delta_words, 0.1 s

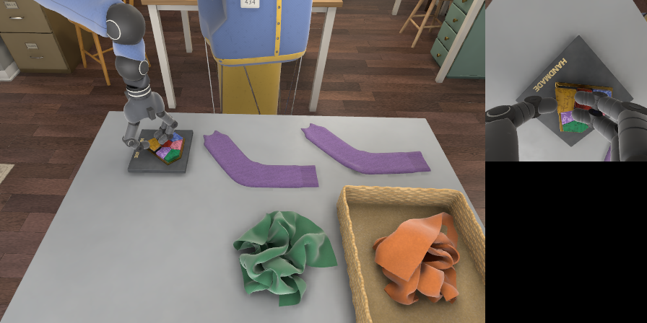R -271 681 721, 0 100 -1, 76 0 65, 24, tips 0 -25 159, 15 22 160, -15 20 160. Camera 726, 0 73 69, 100 0 0

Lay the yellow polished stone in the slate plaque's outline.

R down 3 away 1 tipaway 0 close 15t500506497i500495498m500496498
